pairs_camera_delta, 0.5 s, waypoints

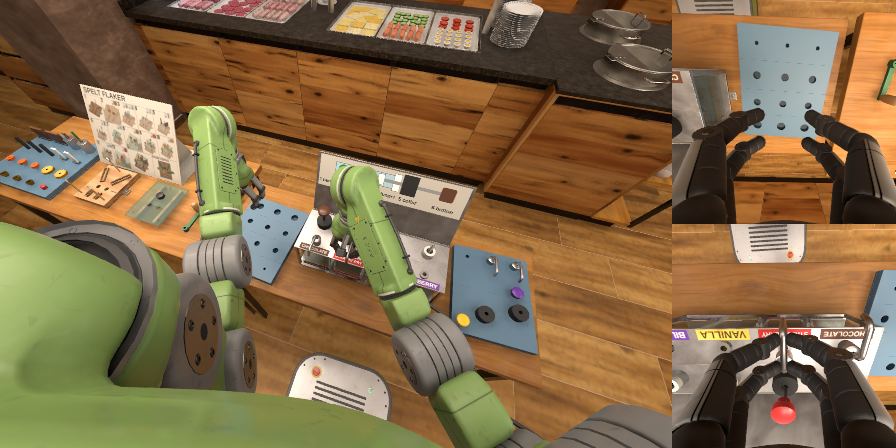R 38 67 697, 1 55 84, -95 -26 17, 3, tips 18 -10 146, 18 9 146, -18 9 146, -18 -10 146. L -268 -76 766, 0 54 84, -95 -27 17, 44, tips 18 30 146, 18 -30 147, -18 -30 147, -18 30 147. Base. Camera 830, 0 -55 -84

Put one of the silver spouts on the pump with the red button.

R: position x=-2 y=+1 z=+1 rotation rx=-0.1 ry=-0.5 rz=+0.2 grip=-3 thumb thumb_x=+0 thumb_y=+15 thumb_z=-7 index index_x=+0 index_y=-23 index_z=-12 middle middle_x=+0 middle_y=-22 middle_z=-12 ring ring_x=+0 ring_y=+23 ring_z=-12 | L: position x=+1 y=+0 z=+0 rotation rx=-0.3 ry=+0.6 rz=-0.4 thumb thumb_x=+0 thumb_y=+0 thumb_z=+0 index index_x=+0 index_y=+0 index_z=+0 middle middle_x=+0 middle_y=+0 middle_z=+0 ring ring_x=+0 ring_y=+0 ring_z=+0 | base forward=-1 left=+0 turn_left=+0.0
